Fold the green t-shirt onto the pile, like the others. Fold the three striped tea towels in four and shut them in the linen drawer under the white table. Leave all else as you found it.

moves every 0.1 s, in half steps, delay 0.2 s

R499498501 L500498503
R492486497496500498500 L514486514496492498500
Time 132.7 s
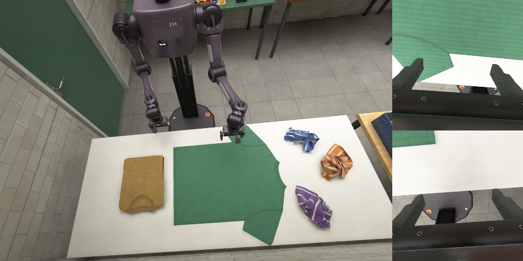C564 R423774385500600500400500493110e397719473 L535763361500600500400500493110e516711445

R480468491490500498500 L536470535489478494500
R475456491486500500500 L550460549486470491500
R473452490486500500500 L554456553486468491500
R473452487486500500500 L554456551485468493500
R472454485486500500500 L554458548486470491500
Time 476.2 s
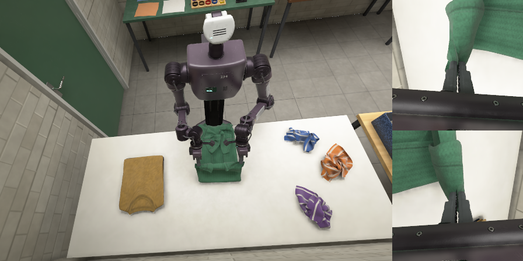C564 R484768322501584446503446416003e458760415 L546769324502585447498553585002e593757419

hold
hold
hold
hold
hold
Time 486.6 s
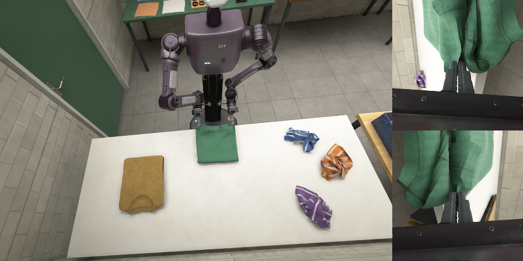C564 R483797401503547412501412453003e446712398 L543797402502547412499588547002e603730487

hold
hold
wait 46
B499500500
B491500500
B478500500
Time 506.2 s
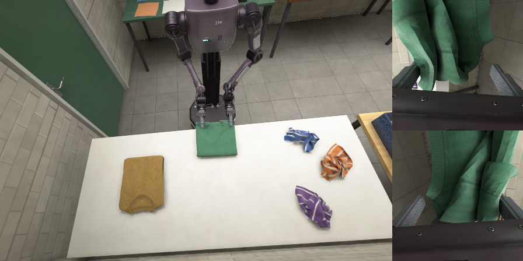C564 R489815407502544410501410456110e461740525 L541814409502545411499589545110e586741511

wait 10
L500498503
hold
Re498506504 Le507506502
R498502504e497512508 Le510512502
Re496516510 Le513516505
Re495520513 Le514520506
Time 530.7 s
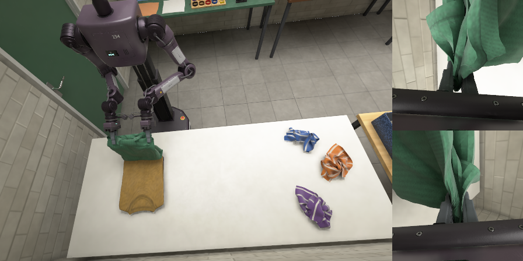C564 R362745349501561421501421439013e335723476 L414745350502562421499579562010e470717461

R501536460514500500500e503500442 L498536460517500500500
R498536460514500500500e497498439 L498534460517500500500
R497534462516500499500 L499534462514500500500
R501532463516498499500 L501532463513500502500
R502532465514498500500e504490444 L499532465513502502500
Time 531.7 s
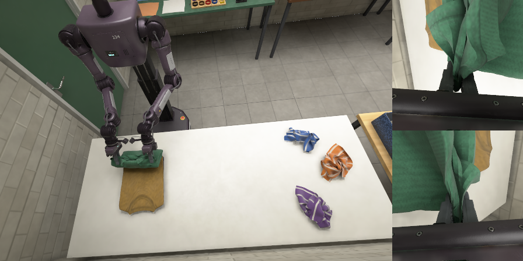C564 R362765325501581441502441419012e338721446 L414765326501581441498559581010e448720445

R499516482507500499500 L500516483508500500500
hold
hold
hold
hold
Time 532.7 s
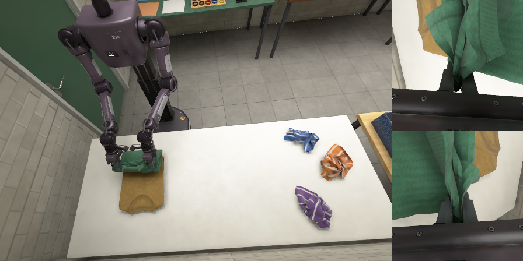C564 R362771319501585447502447415012e339717436 L414771320501585447499553585010e442716436

R500498511 L500498511 B505500500
R498500513 L500502511 B505500500
R498500516 L498500516 B507500500
R498498518 L500498520 B508500500
R498498521 L501498521 B509500500
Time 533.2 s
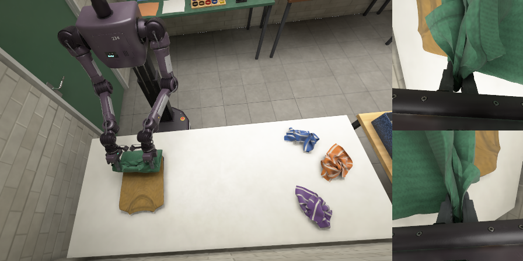C564 R362771320501585447502447415012e338718436 L414771321501585447499553585010e443717436

R500498523 L500498523 B510500500
R498498524 L498498524 B511500500
R498500527 L498498524 B512500500
R498498527 L499500528 B513500500
R499498528 L499498528 B513500500
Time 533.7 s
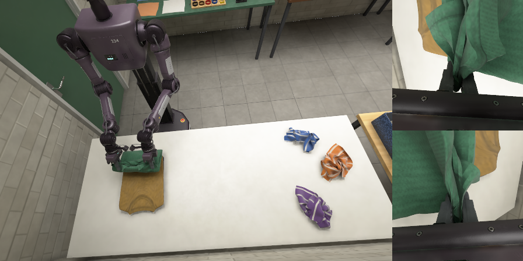C564 R362771320501585447502447415012e337720436 L414770321501585447499553585010e445719435

R499498531 L499498531 B514500500
R498500532 L498498532 B515500500
R498500532 L498500532 B515500500
R498498532 L499500531 B515500500
R499498534 L499498534 B516500500
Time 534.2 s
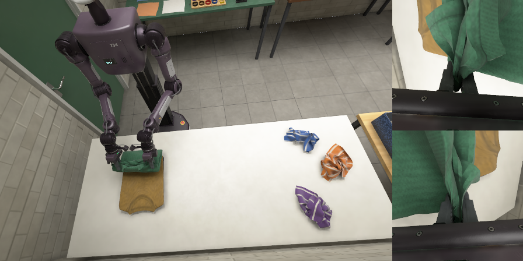C564 R362771320501585447502447415012e334722435 L414770321501585447498553585010e449721434

R499498534 L499498537 B516500500
R496500534e497502523 L499500534 B516500500
R498500535e498502524 L498500535 B517500500
R499498534 L499498534 B517500500
R499500534 L499498534e504504524 B516500500
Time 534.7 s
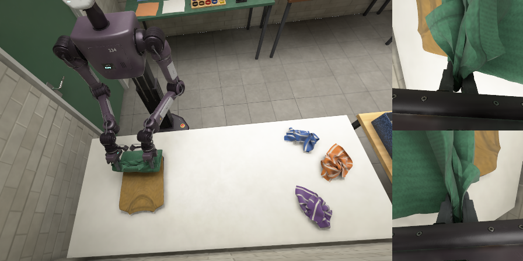C564 R362770320501585447502447415012e332724434 L414770321501585447499553585010e453722432

R498500535 L498500535e505502526 B516500500
R498498535 L498498535 B516500500
R498498532 L498498532 B516500500
R498500532 L499500531 B515500500
R498500530 L498500530 B514500500
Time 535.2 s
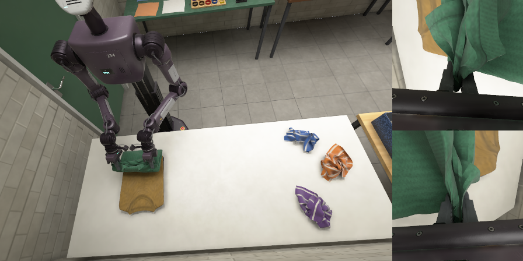C564 R362770320501585447502447416012e329724432 L414770321501585447499553585010e457722430

R499498528 L498498530 B514500500
R498498530 L499498528 B514500500
R499500528 L498498527 B512500500
R498500524 L499500525 B511500500
R498498524 L498500524 B511500500
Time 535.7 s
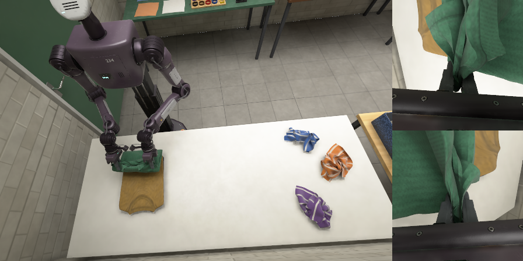C564 R362771320501585447502447415012e325724430 L414770321501585447499553585010e461721427

R500498523 L498498521 B510500500
R500498517 L501498518 B509500500
R498500516 L500498517 B508500500
R498498516e503500509 L498498516 B506500500
R498498513 L498500513 B505500500
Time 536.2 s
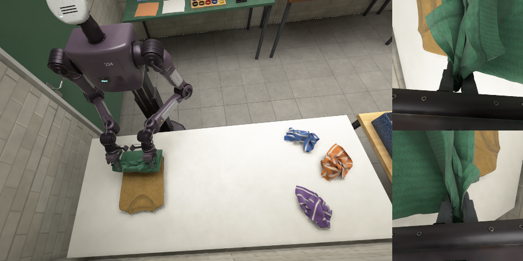C564 R362770320501585447502447415012e323724428 L415770321501585447499553585010e465720424

R500498511 L500498511 B504500500
R500500508 L498498507 B503500500
L498500504
R498498504 L498498504
hold
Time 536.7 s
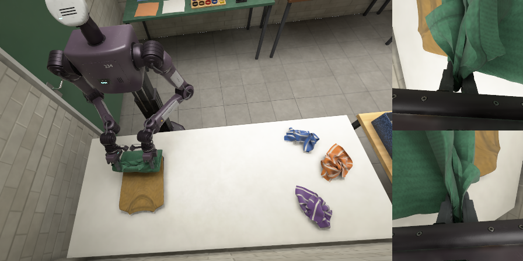C564 R362771320501585447502447415012e322724427 L414771321501585447499553585010e467719422

R500498503
hold
hold
hold
Re486500491
Re465498481
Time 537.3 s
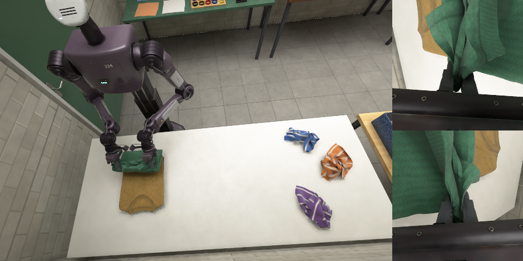C564 R362770320501585447502447415012e322723427 L414770321501585447499553585010e467719422

Re455496476
Re457496475
R499504496504500499500e472498474 L499504496503500500500
R499514482511500500500e506502472 L500514480511500500500
R501520472517500500500e539508471 L502522470517500500500
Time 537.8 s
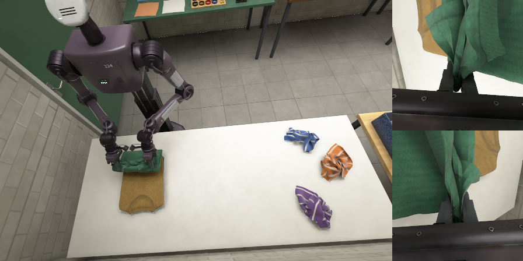C564 R362771320501585447502447415012e313723423 L414771321501585447499553585010e467719422

R502522468520500500500 L501524469520500500500
R501524469520500500500 L502524470520500500500
R499522470518500499500 L501522469518500502500
R501522472518500499500 L499522470517500500500
R501520472518500499500 L501520472517500500500
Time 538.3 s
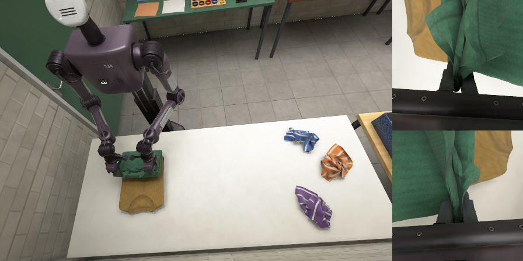C564 R362777311500592461502461408012e321724414 L415777312501592462499538592010e453723417

R499520467520500500500 L502520468520500500500
R501520466521500502500 L501520466523500500500
R499520465523500500500 L501520466524500499500
R499520465524500499492 L501520466524500499500
R501518466525500501500 L501518466523498500500
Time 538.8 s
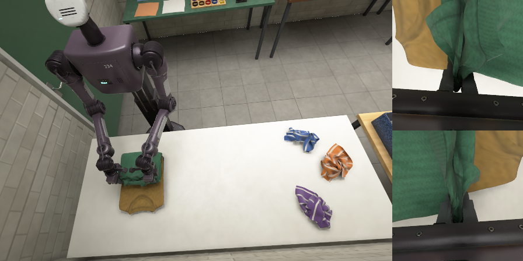C564 R362784301500598480502480402012e332722400 L415784303500598480498520598010e441722402

R501518466524500502500 L501518466524498502500
R502512473517500500500 L499512473520500500500
R502504490508500500500 L499504487
hold
hold
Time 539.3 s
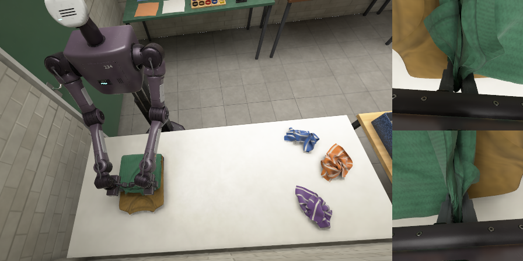C564 R363789292500600499502499400011e340713379 L415789294500600500498500600010e433713381

hold
hold
hold
hold
hold
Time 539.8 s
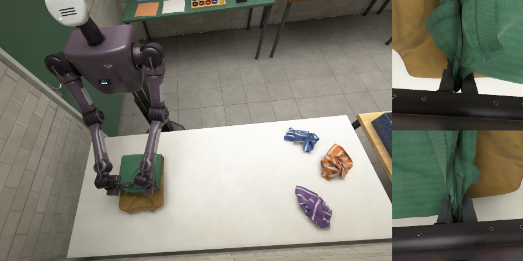C564 R363789293500600500502500400011e340713378 L415789294500600500498500600010e433713380

hold
hold
hold
R498498504 L501498504
L501496504
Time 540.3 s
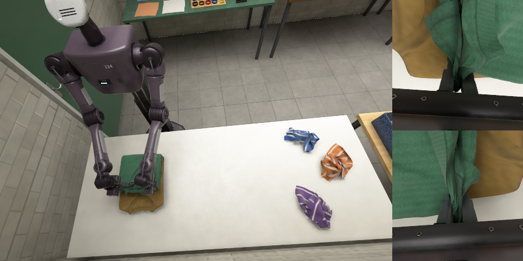C564 R363789293500600500502500400011e340713378 L415789293500600500498500600010e433713380

hold
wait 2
R498498504
R501498501 L504500502
R507500499 L507502499
R511502497501500499500 L510502496
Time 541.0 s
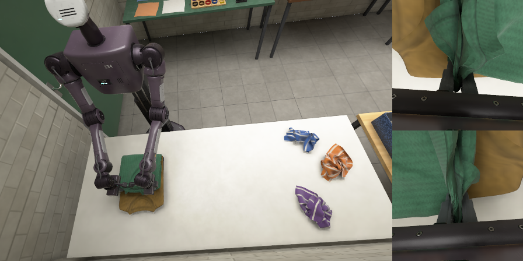C564 R363789293500600500502500400011e340713379 L415789294500600500498500600010e434713381

R511502495 L514502495
R510502496500500500529 L513502496500502500530
hold
L501498501500500500500
R500496503
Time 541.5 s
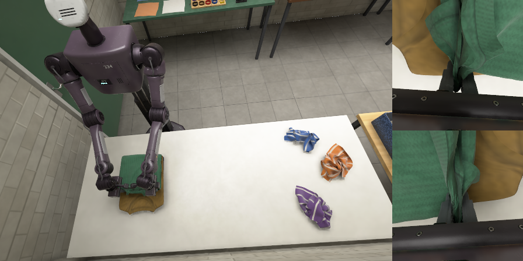C564 R365789291500600500502500400011e342711376 L417789292500600500498500600010e434712379

L500498503
hold
hold
hold
R500498494497500500510 L500498494497500500510
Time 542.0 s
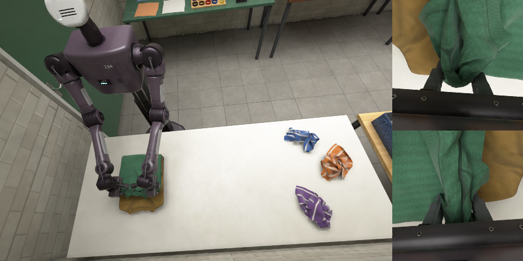C564 R365790291500600500502500400040e342711376 L418790292500600500499500600040e434712379

R501496475489500500500 L501496475489500500500
R499496459483500500520 L501496458483500500510
R498496455483500500500 L501496455482500501500
R500494456483500500500 L501494458483500500500
R499494462483500500500 L501494460483500500500
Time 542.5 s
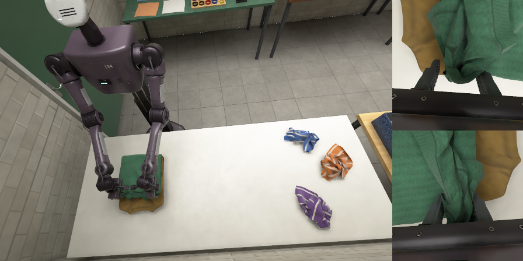C564 R366789286500600493502493400040e342709374 L418790286500600493499507600060e435710376

R501494466483500500500 L501494466483500500500
R499494467483500500500 L499494467483500500500
R499494467484500498500 L501494466483500500500
R499496467484500498500 L501494466484500498500
R501484472486500500500 L499484473486500500500
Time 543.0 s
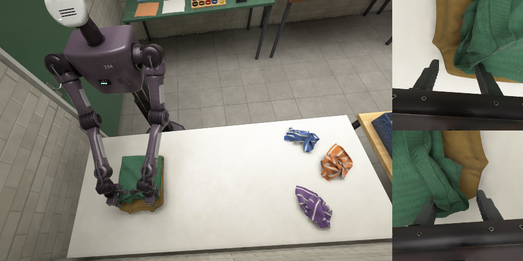C564 R366789274500597478502478403060e342706370 L418789275500597478499522597060e435707373

R500462492487500501500 L499462490487500501500
R498444507489500500500 L501444507490500501500
R498438516492500500500e495526532 L500438514492500500500
R492440524492500500497 L504440524492500500497
R483446546494500500500 L509446547494500500500e512534555
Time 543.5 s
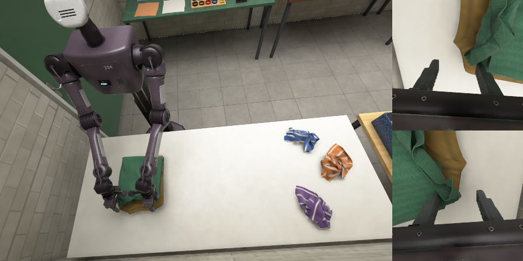C564 R366782268501594466502466406060e340709373 L418782269500594466499534594060e437710376

R476450567497500500495 L516450568496500498495
R473450576497500500500 L515450577
R474450577497500500497 L515450577497500500500
R474450574497500500500 L514452575
R476450573499500501500 L517452575499500499495
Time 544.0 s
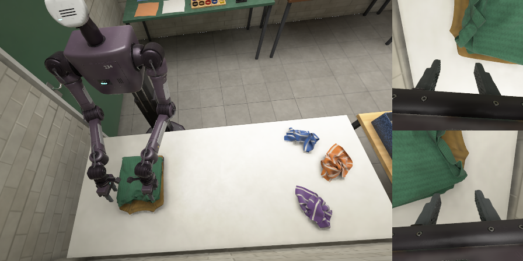C564 R362768279501592461502461408055e333719390 L421768281501592461499539592055e442719393

R476452573499500501500 L517452572497500500500
R479462559 L514462558
R488480531 L508480531
R497496508500500500497 L503496509
hold
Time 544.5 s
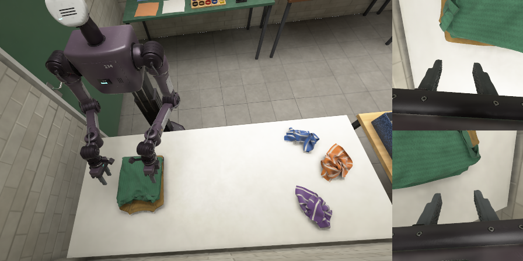C564 R356753301501591458502458409052e322723405 L425753302500591458499542591050e446724411

R500500500500500500497
hold
hold
R498498504
hold
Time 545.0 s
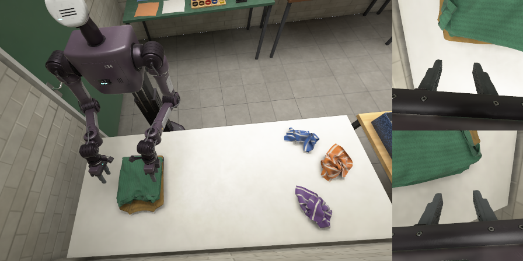C564 R355753301501591458502458409049e321723406 L425753302500591458499542591050e446724412

hold
hold
hold
hold
R500502503 L500502503
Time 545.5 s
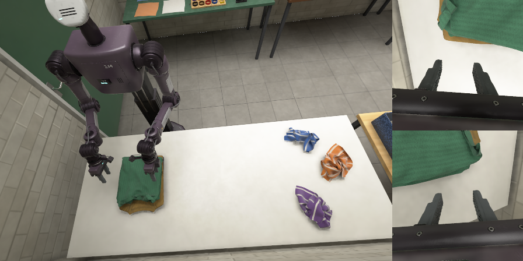C564 R355753302501591458502458409049e321723406 L425753303500591458499542591050e446724412

R500514503e502514496 L500514503e502514496
R500532503e502532496 L500530503e502532496
R499544501e503542497 L500544500e500542497
R500548500e504542499 L500548500e499542499
R500546503e504540499 L500546503e500540500
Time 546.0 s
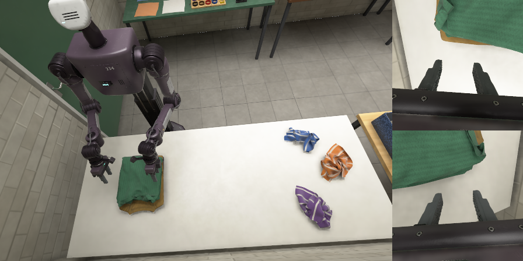C564 R355758302501591458502458409049e321727406 L425758303500591458499542591050e447727412

R498540504e503540497 L498540504e500540500
R500528503e502540493 L500528503e499540496
R500512503e500526492 L500512503e497528494
Re502508493 Le497508494
hold
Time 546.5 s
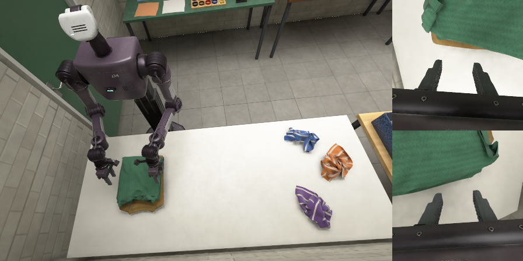C564 R355769302501591458502458409049e321738406 L425769303500591458499542591050e447739412

R500500503
hold
R501500501500502500505 L501500501500498500500
R511502497500512494500 L515498507498488504500
R523504495499524490509 L532494513498478510500
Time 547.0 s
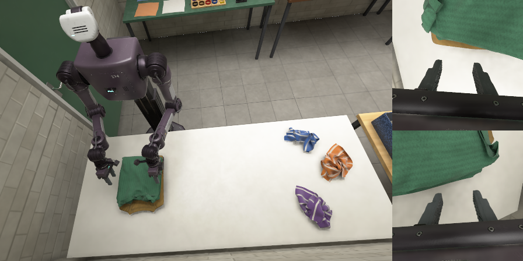C564 R355769302501591458502458409049e321740406 L425769303500591458499542591050e447740411

R528506495499528487500 L542494515500474511500
R528506495500528486505 L542494515500474511500
R528504495500530486500 L541496516500474511500
R528504495500530489504 L539494515500474511500
R530506494502528487500 L539494515500474511500
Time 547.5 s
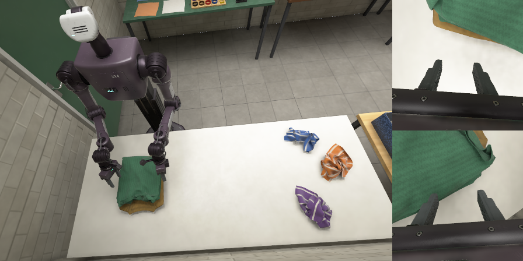C564 R362770300501591458476459412063e323739402 L435768306501591458476541588050e444740416

R528506495500528486504 L539494515500474511500
R528504495499528487500 L541494516500474511500
R528504495499528487505 L541494516500474511500
R527504493500530486500 L539494515500474511500
R527506493500528486500 L538494514500474511500
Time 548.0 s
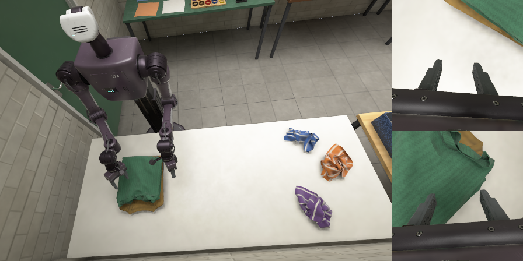C564 R370772298500591458448464423076e327738397 L446766310501591458450537578050e438741420

R517504498500518492500 L525496509498484507500
Re490498493
Re473500495
R496498501e476500498
Re480500497
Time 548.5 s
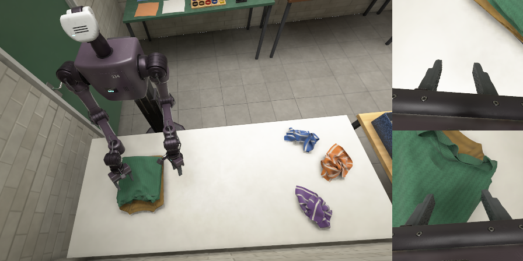C564 R375773296500591458433469433076e331737394 L453766312501591457436533570050e433740421

hold
Re486498497
R504498502499502499504 L503498503501496501500
R510502499499514493500 L517496509500486506500
R523504495500524489500 L531494512498478510500
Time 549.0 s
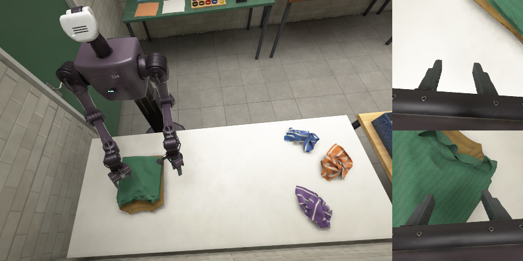C564 R375773296500591458433469432076e324737393 L453766312501591458436533570050e434740421

R524508493499526487500 L528496512498472513500
R521512493497526486500e514496489 L520498509500470514500
R519512493497528486500 L515498510500470514500
R517510492499526487500 L513498510500470514500
R517512492499526487500 L513498510500470514500
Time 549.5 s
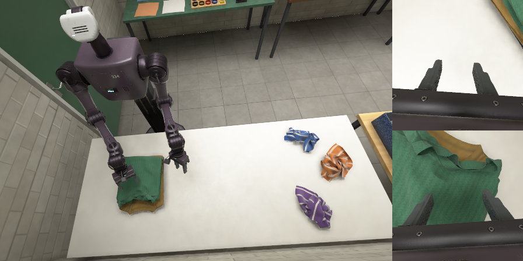C564 R380776294501590457416477450080e327736391 L460765314501591458418525552050e430740420

R519512493497526486500 L515498510501470513500
R517512495497526486500 L515500510501470513500
R516512493497526486500 L514498509500470514500
R517512492497526486500 L513498510500470514500
R517512492499526487500 L513498510500470514500e504502490
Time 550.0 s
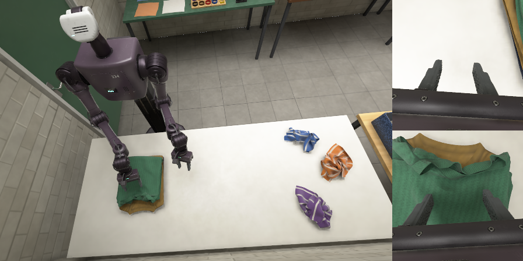C564 R386780292501589455404488474080e333735390 L464765316501591458404513526050e428740419

R517512492497528489500 L513498510500468514500e507502487
R516510493497524489500 L511500509500472511500e507500490
R509504497499514493500 L506500506500484506500
L500498503
hold
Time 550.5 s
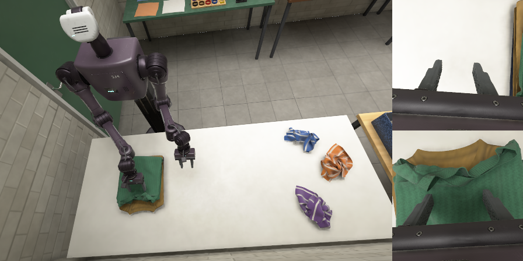C564 R390783289500589454400499498080e340734388 L468766318501591458400500498050e428740418

hold
hold
hold
R499500501 L499498501
hold
hold
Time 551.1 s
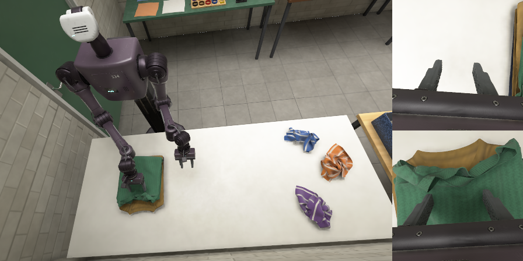C564 R390783289500589453400499499080e341734388 L467765318501591458400500497050e428740418

R499498499499500499500
R498504480496500498500e499494484
R499512462494500500500e499488470
R498510458494500500500e509484469 L497498500
R499504465
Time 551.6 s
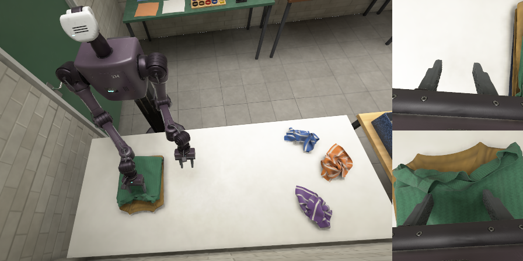C564 R390784285500588452400500499080e340733387 L468765318501591458400500498050e428740417

R501502469
R499502470
R499502470e505480468
R498502469e504478466
R495504469497500500500e511476471
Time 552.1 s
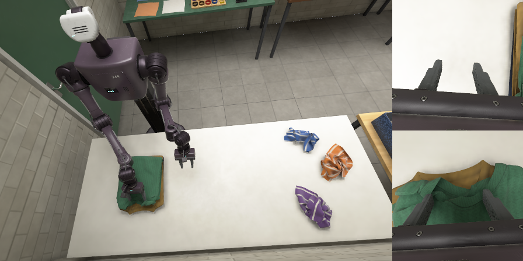C564 R391786275500587450400500499080e344729380 L467765318501591458400500498050e428740417

R501502469494498500500
R499502470494498500500
R499502470493500498500
R499504470493500498500
R498500472494500500500
